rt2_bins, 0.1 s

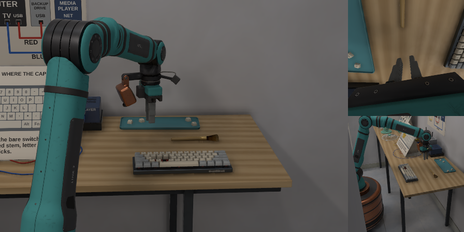R 726 317 848, -1 -1 -100, -46 -89 1, 19. Base. Camera -563 -982 1486, 69 64 -33, 68 -73 1

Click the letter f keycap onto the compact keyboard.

0 141 146 124 128 128 136 204 128 128 128
